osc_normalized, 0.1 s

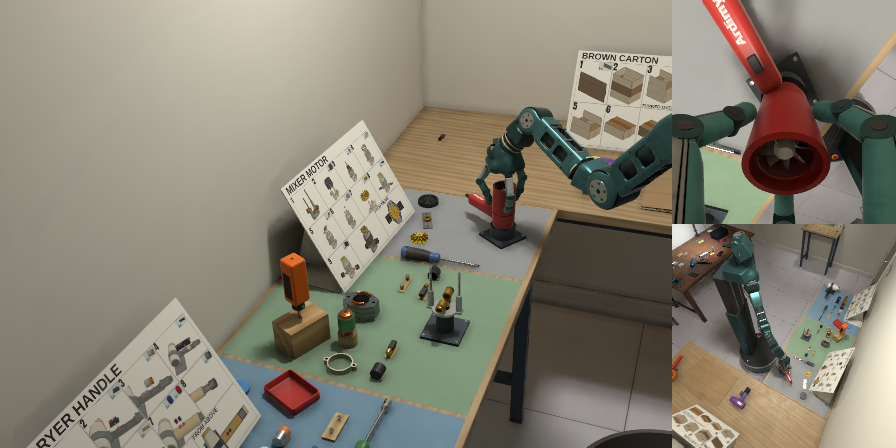R 451 -372 114, 0 0 -100, -96 26 0, 60, tips 0 -38 152, 34 20 153, -33 19 152. Base. Camera 427 1411 1134, 22 -83 -52, -97 -21 -8

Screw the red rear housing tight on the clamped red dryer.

[-0.001, 0.002, -0.001, 0.000, -0.002, 0.285, 0.12, 0.000, 0.000, 0.000, 0.000, 0.000, 0.000, 0.000, 0.000, 0.000, 0.000, 0.000, 0.000]
